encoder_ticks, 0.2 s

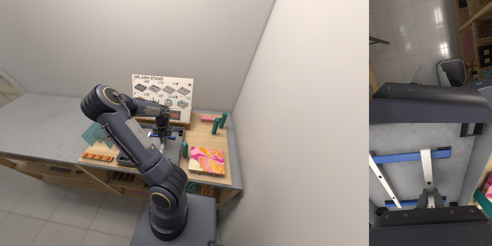R joints 11 40 -79 110 45 62 -18, 192 -495 74, -1 24 -97, -100 -3 0, 15. L joints -47 -13 -52 114 -28 60 -12, 365 330 261, 25 -7 -97, -26 -96 0, 32. Torso joints 577. Base. Head -80 47. Camera -15 -79 731, 12 -67 -73, -98 -17 0
2173,2506,1149,3300,2555,2753,1838,15,1511,1898,1453,3346,1727,2731,1907,32,577,0,0,2048,1137,2582

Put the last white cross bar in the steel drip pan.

2196,2518,1173,3301,2571,2737,1827,0,1511,1899,1453,3346,1727,2731,1908,32,577,0,0,2048,1138,2582
